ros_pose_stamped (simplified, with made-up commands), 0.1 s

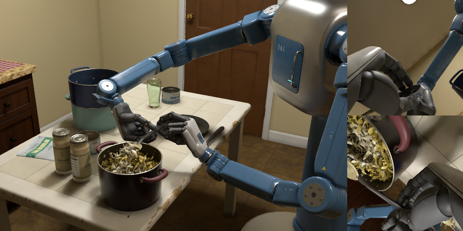R 661 -118 176, -68 73 7, 12 20 -97, 5, tips 20 51 176, 33 78 178, 5 77 178, -15 61 80, -31 60 72. L 604 -161 168, 77 -64 -3, 2 8 -100, 22, tips 21 -45 176, 33 -87 178, 9 -88 177, -14 -60 81, -32 -59 74. Camera 1012 1188 848, -29 -87 -41, -95 31 1
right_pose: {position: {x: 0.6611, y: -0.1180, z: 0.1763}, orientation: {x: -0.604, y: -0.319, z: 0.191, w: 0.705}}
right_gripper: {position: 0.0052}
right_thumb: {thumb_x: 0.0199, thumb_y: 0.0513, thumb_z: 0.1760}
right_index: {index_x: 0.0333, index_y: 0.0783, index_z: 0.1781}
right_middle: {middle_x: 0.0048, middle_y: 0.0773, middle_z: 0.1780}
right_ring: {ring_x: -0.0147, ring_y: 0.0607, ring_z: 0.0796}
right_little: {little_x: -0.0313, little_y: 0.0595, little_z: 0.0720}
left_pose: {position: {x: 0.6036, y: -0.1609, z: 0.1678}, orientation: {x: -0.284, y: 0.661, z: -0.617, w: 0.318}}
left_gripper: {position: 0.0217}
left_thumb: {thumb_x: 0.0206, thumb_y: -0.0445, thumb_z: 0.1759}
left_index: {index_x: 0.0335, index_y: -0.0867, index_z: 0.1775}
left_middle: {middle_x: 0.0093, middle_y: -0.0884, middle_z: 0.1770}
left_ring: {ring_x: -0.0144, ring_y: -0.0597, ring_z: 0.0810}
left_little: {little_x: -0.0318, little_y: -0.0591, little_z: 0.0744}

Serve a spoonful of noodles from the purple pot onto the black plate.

right_pose: {position: {x: 0.6613, y: -0.1180, z: 0.1764}, orientation: {x: -0.604, y: -0.320, z: 0.191, w: 0.705}}
right_gripper: {position: 0.0000}
right_thumb: {thumb_x: 0.0226, thumb_y: 0.0892, thumb_z: 0.1591}
right_index: {index_x: 0.0290, index_y: 0.0570, index_z: 0.1690}
right_middle: {middle_x: 0.0068, middle_y: 0.0584, middle_z: 0.1680}
right_ring: {ring_x: -0.0142, ring_y: 0.0605, ring_z: 0.0790}
right_little: {little_x: -0.0307, little_y: 0.0595, little_z: 0.0720}
left_pose: {position: {x: 0.6033, y: -0.1611, z: 0.1679}, orientation: {x: -0.284, y: 0.661, z: -0.617, w: 0.318}}
left_gripper: {position: 0.0363}
left_thumb: {thumb_x: 0.0216, thumb_y: -0.0375, thumb_z: 0.1769}
left_index: {index_x: 0.0335, index_y: -0.0950, index_z: 0.1775}
left_middle: {middle_x: 0.0093, middle_y: -0.0954, middle_z: 0.1780}
left_ring: {ring_x: -0.0145, ring_y: -0.0583, ring_z: 0.0877}
left_little: {little_x: -0.0298, little_y: -0.0561, little_z: 0.0824}
